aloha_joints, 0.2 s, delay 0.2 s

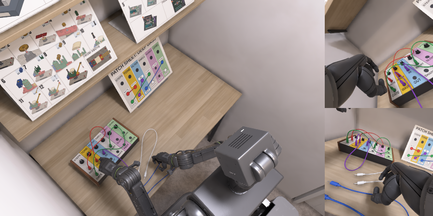R joints 16 24 -67 116 -6 -69 82, 367 44 889, 0 38 -93, 100 0 0, 12, tips 14 22 90, 14 57 92, 6 37 62, -9 33 56, -18 33 50. L joints -2 9 -3 127 -11 -71 22, 495 246 1006, 33 8 -94, -91 -25 -34, 12, tips 14 -22 90, 14 -57 92, 5 -37 62, -8 -34 55, -18 -33 50. Torso joints 843. Base. Camera 86 355 2187, 35 -37 -86, -66 -75 6
[-0.028, 0.152, -0.060, 2.220, -0.196, -1.247, 0.377, 0.15, 0.014, -0.022, 0.090, 0.014, -0.057, 0.092, 0.005, -0.037, 0.062, -0.008, -0.034, 0.055, -0.018, -0.033, 0.050, 0.282, 0.413, -1.168, 2.026, -0.108, -1.207, 1.427, 0.15, 0.014, 0.022, 0.090, 0.014, 0.057, 0.092, 0.006, 0.037, 0.062, -0.009, 0.033, 0.056, -0.018, 0.033, 0.050, 0.843, 0.000, 0.000, 0.000]

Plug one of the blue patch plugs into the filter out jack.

[-0.019, 0.145, -0.072, 2.212, -0.212, -1.251, 0.377, 0.15, 0.014, -0.022, 0.091, 0.014, -0.057, 0.092, 0.005, -0.037, 0.062, -0.008, -0.034, 0.055, -0.018, -0.033, 0.050, 0.283, 0.423, -1.163, 2.026, -0.098, -1.195, 1.427, 0.15, 0.014, 0.022, 0.090, 0.014, 0.057, 0.091, 0.006, 0.037, 0.062, -0.009, 0.033, 0.056, -0.018, 0.033, 0.049, 0.843, -0.032, 0.052, 0.120]
